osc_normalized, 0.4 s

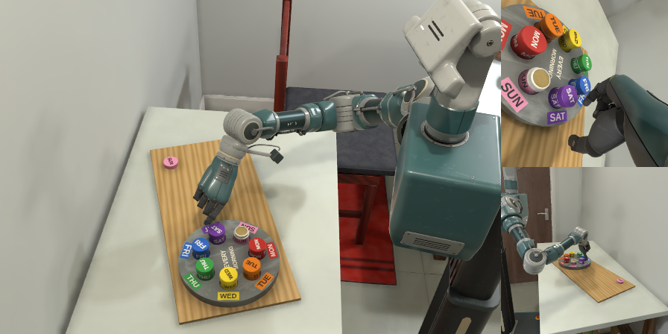R 507 -48 93, 37 3 -93, -8 100 0, 34, tips 15 13 124, 15 80 125, 6 44 74, -10 40 65, -22 39 60. Base. Camera 185 805 1110, 18 -70 -69, -96 -26 1

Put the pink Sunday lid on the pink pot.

[0.384, -0.406, -0.066, 0.000, -0.021, -0.178, 0.29, 0.000, 0.000, 0.000, 0.000, 0.000, 0.000, 0.000, 0.000, 0.000, 0.000, 0.000, 0.000, 0.000, 0.000, 0.000, 0.000, 0.000, 0.000]
